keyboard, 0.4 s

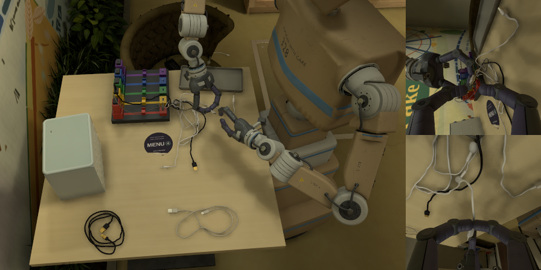R 41 1037 825, 30 88 -36, 77 0 64, 0, tips 0 -8 130, 0 7 130. L 71 1019 789, -61 26 75, 20 96 -17, 16, tips 0 17 130, 0 -16 131. Base. Camera 1124, 1 82 57, 100 -1 0

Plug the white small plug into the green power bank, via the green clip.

R> d4 r2 s6 i3 q5 j4 thumb 0 1 -1 index 0 -2 -1 L> a1 k10 e4 j11 x2 index 0 1 0
